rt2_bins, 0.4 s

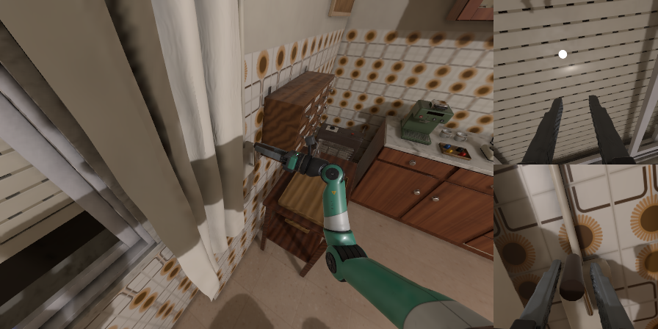R 482 -496 1226, 100 2 0, 2 -94 -34, 40. L 529 353 1377, 93 21 31, -22 97 0, 36. Base. Head -55 42. Camera 248 -68 1580, 43 -61 -67, -82 -57 0

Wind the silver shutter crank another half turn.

0 128 128 128 127 128 128 255 128 128 128 128 128 128 141 128 128 128 128 128
